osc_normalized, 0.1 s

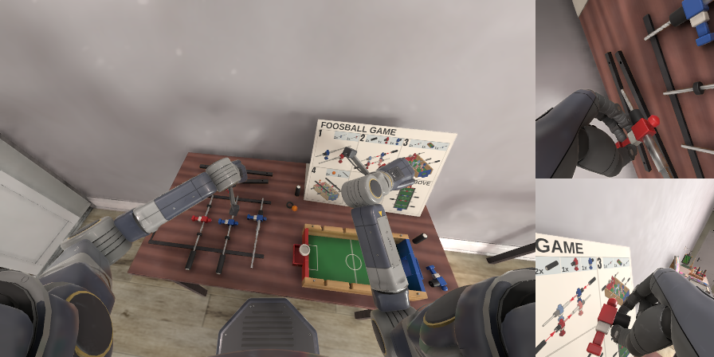R 499 -378 214, 49 -36 -80, 23 -83 51, 6, tips 15 31 124, 16 60 125, 6 44 67, -9 40 60, -20 38 55. L 548 150 114, 39 62 -68, -53 75 39, 8, tips 15 -35 123, 24 -59 125, 6 -57 124, -10 -41 59, -20 -38 54. Base. Head 0 53. Camera 108 0 701, 60 0 -80, 0 -100 0

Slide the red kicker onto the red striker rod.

[0.018, 0.056, 0.029, -0.068, 0.015, 0.073, 1.00, 0.000, 0.000, 0.000, 0.000, 0.000, 0.000, 0.000, 0.000, 0.000, 0.000, 0.000, 0.000, 0.000, 0.000, 0.000, 0.002, 0.000, 0.005, 0.081, -0.003, -0.080, 1.00, 0.000, 0.000, 0.000, 0.000, 0.000, 0.000, 0.000, 0.000, 0.000, 0.000, 0.000, 0.000, 0.000, 0.000, 0.000, 0.000, 0.000, 0.000, 0.000, 0.000]
